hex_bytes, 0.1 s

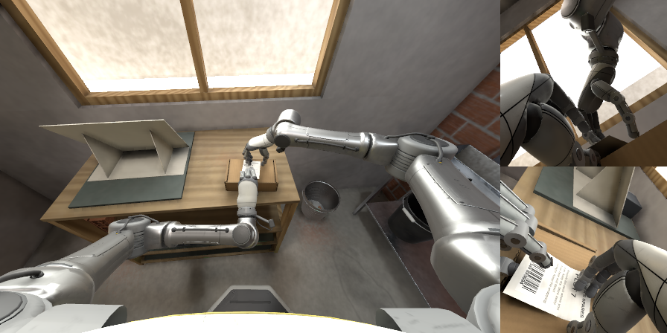R 26 529 502, 2 100 -1, -95 2 30, 39, tips 14 22 134, 27 77 135, 6 78 135, -11 81 132. L 4 514 423, 0 33 94, 1 94 -33, 14, tips 15 -27 135, 17 -68 136, 7 -45 77, -11 -43 71. Base. Head 1 48. Camera 1390, 0 74 67, 100 0 0

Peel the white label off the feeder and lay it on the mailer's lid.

8077FF7FB8008008009288008008008008008008008008008008008008008087F4800800800EA18007E57FF800800800800800800800800800800800800800800
